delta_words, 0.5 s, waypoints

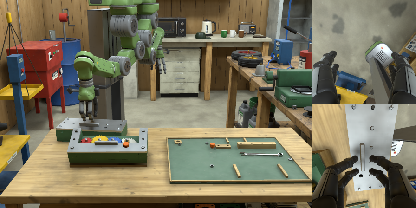R -298 522 1433, 1 99 11, 11 -11 99, 25, tips 18 -20 146, 18 21 146, -18 21 146, -18 -21 147. L 14 520 2385, 0 100 0, 42 0 -91, 126, tips 18 74 147, 18 -74 147, -18 -74 147, -18 74 147. Base. Camera 1498, 0 31 95, 100 0 0

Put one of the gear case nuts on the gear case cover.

R left 1 up 1 near 1 open 1t500500500i500500500m500500500r500499500 L right 0 B500500500
